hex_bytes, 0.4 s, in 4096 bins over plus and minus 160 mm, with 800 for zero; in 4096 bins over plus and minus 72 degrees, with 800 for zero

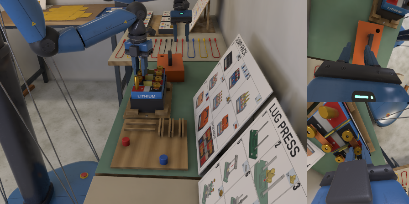R -69 453 1006, 0 100 0, -91 0 41, 25. L 110 410 1247, -1 91 -41, -100 0 3, 40. Base. Camera 570, -2 51 86, 100 4 0

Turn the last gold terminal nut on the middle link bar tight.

8008078038007FEA0694080080080080080080091B800800800
